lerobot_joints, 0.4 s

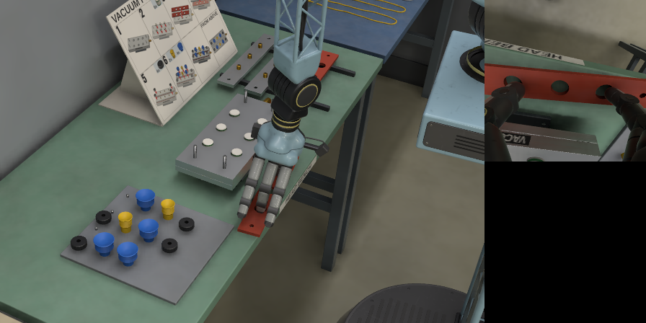R joints -34 47 -10 136 -29 -9 -38, 468 175 19, 11 1 -99, -7 100 0, 113, tips 0 -69 176, 30 125 157, 0 67 178, -30 125 157. Torso joints 661. Base. Camera 105 1472 1144, 25 -75 -62, -93 -35 5
{"j1.pos": -33.9, "j2.pos": 46.9, "j3.pos": -9.7, "j4.pos": 136.0, "j5.pos": -28.7, "j6.pos": -9.4, "j7.pos": -38.0, "grip.pos": 74, "thumb_x.pos": 0.0, "thumb_y.pos": -68.6, "thumb_z.pos": 175.9, "index_x.pos": 30.3, "index_y.pos": 125.1, "index_z.pos": 156.6, "middle_x.pos": 0.0, "middle_y.pos": 67.5, "middle_z.pos": 177.8, "ring_x.pos": -30.3, "ring_y.pos": 124.6, "ring_z.pos": 156.9, "t1.pos": 661.4, "forward.pos": 0.0, "left.pos": 0.0, "turn_left.pos": 0.0}

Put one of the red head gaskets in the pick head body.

{"j1.pos": -38.0, "j2.pos": 47.3, "j3.pos": -7.2, "j4.pos": 132.1, "j5.pos": -27.0, "j6.pos": -5.3, "j7.pos": -36.5, "grip.pos": 82, "thumb_x.pos": 0.0, "thumb_y.pos": -69.0, "thumb_z.pos": 175.9, "index_x.pos": 30.3, "index_y.pos": 125.2, "index_z.pos": 156.9, "middle_x.pos": 0.0, "middle_y.pos": 78.3, "middle_z.pos": 176.1, "ring_x.pos": -30.3, "ring_y.pos": 124.5, "ring_z.pos": 157.0, "t1.pos": 661.3, "forward.pos": -0.1, "left.pos": 0.0, "turn_left.pos": 0.0}
